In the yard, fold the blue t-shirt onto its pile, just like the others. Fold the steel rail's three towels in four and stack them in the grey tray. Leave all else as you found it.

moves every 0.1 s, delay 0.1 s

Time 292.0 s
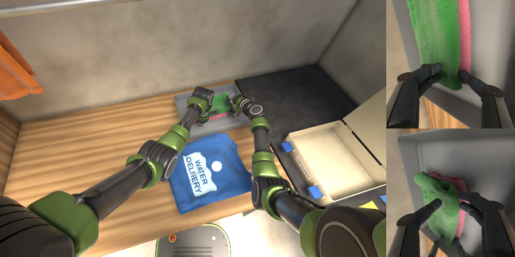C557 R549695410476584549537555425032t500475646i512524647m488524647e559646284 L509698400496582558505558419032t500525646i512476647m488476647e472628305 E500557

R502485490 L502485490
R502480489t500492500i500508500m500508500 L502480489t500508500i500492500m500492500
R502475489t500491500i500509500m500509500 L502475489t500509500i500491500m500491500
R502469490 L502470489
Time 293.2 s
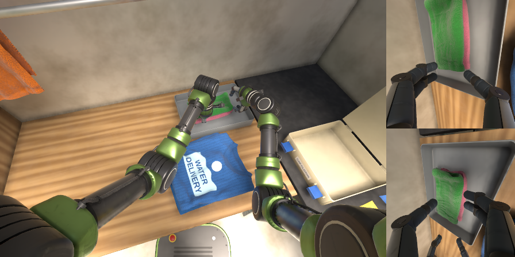C557 R551674403476584549537555425050t500466646i512533647m488533647e558649277 L511677392497582558505558419050t500534646i512467647m488467647e472634299 E500557

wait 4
R498499499 L498499499
hold
hold
L499499499
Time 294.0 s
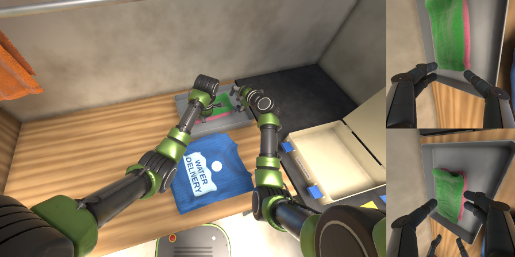C557 R551673403476584549537555425050t500466646i512533647m488533647e558649277 L511676392496582558505558419050t500534646i512467647m488467647e472634299 E500557

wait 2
R499496497501499497500 L497497500502500499500
R498494496503498492500 L494494501504500498500
R498490494506496486500 L490492503507500497500
R497488493508495482500 L487490504509501496500
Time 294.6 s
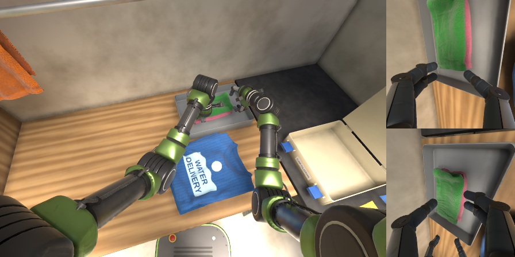C557 R551672402479584550540554426050t500466646i512533647m488533647e558649276 L510676392497580560506560420050t500534646i512467647m488467647e471634298 E500557

R498487494509494479500 L486491504510501495500
R498487495509494478500 L485491505511501495500
R498489495509494477500 L485494505511501495500
R498490496510493477500 L484495506512501496500
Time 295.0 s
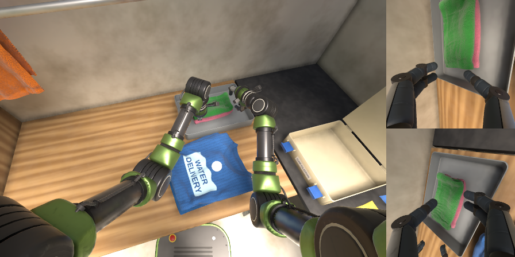C557 R551669401495582557557550434050t500466646i512533647m488533647e557651273 L506673395502573568508568427050t500534646i512467647m488467647e467638294 E500557

R497489496510493477500 L484495505512501496500
R497489496510493478500 L484495504512501496500
R496489496509493478500 L484494503512501497500
R496489496509493478500 L484495502511500497500
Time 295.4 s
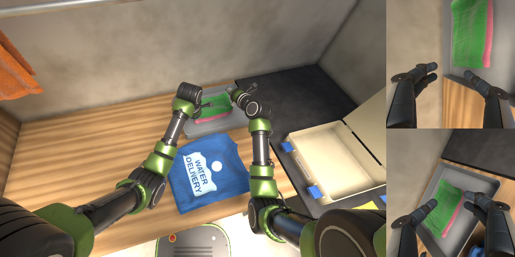C557 R551665400510575566573540444050t500466646i512533647m488533647e555652270 L501671397506564577511576436050t500534646i512467647m488467647e463642289 E500557

R496489495510493477500 L484495501511500497500
R495488495510493478500 L483494501512500497500
R494487495510493478500 L483494500512501497500
R493487494510493478500 L483493499512501498500
